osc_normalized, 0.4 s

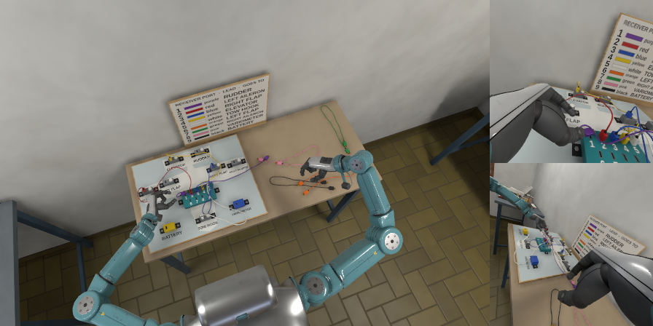R 472 -391 243, -3 31 -95, 75 63 18, 15, tips 15 25 125, 15 68 126, 7 43 74. L 626 158 90, 28 -77 -57, -94 -34 0, 15, tips 15 -26 124, 15 -68 125, 7 -44 75. Base. Camera 97 -28 1356, 41 -12 -90, -32 -95 -2

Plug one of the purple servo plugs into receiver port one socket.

[0.000, 0.000, 0.000, 0.000, 0.000, 0.000, 0.69, 0.000, 0.000, 0.000, 0.000, 0.000, 0.000, 0.000, 0.000, 0.000, -0.001, 0.000, -0.101, 0.000, 0.001, 0.017, 0.68, 0.000, 0.000, 0.000, 0.000, 0.000, 0.000, 0.000, 0.000, 0.000, 0.000, 0.000, 0.000]
